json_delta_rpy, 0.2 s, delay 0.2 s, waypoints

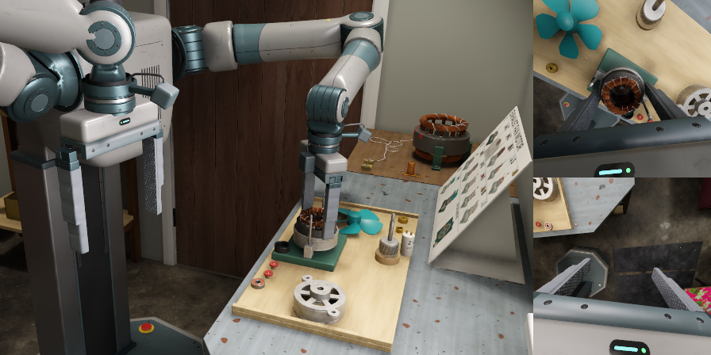R 457 -376 263, 0 0 -100, 0 -100 0, 128. L 530 108 83, 0 0 -100, 80 -60 0, 93. Base. Camera 994 -867 635, -48 79 -39, 84 53 4

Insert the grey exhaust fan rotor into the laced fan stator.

{"right": {"position": {"x": 0.1, "y": -0.4, "z": -0.3}, "rotation": {"roll": -0.1, "pitch": -0.1, "yaw": 0.0}}, "left": {"position": {"x": -0.2, "y": 0.3, "z": 16.2}, "rotation": {"roll": 0.2, "pitch": -0.2, "yaw": 0.4}}, "base": {"forward": -0.5, "left": 0.6, "turn_left": 0.0}}
